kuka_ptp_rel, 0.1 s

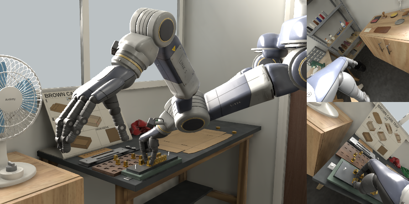R joints 18 54 -83 89 16 -101 95, 508 -75 46, 1 -3 -100, 84 -55 2, 1, tips 15 35 124, 16 57 126, 7 45 63, -10 43 56, -22 41 51. L joints -4 70 48 90 -47 -95 -22, 522 457 263, 0 0 -100, -77 -64 0, 96, tips 15 12 123, 21 -106 124, 4 -106 125, -13 -107 122, -28 -104 102. Torso joints 570. Base. Camera 337 976 406, 15 -98 -13, -99 -15 1

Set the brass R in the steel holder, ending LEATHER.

R: PTP_REL {A1 0.00, A2 -0.06, A3 -0.05, A4 -0.06, A5 -0.06, A6 0.08, A7 0.03}
R: GRIP(3.6)
R: SET_thumb({thumb_x 0.0, thumb_y -1.0, thumb_z 0.0})
R: SET_index({index_x 0.0, index_y 2.4, index_z 0.1})
